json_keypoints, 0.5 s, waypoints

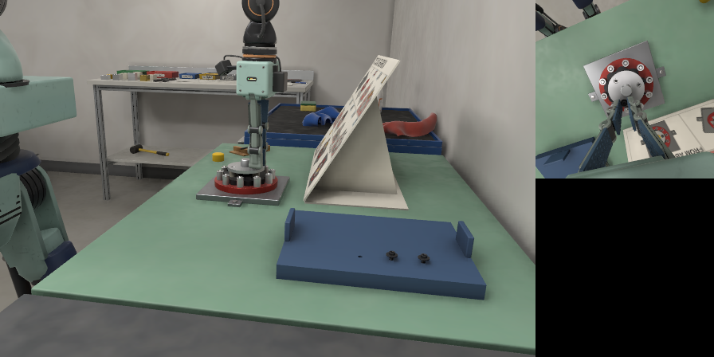R 474 163 925, -1 0 -100, 11 99 0, 14. Base. Camera 623 -681 1137, -14 95 -29, 99 15 2
{"arm": {"points": [475.0, 163.4, 1045.1, 472.5, 146.4, 925.1, 476.2, 180.4, 925.1]}, "base": [0.0, 0.0, 0.000]}

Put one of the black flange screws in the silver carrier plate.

{"arm": {"points": [473.9, 161.5, 1041.4, 467.5, 147.6, 921.3, 480.7, 175.7, 921.4]}}
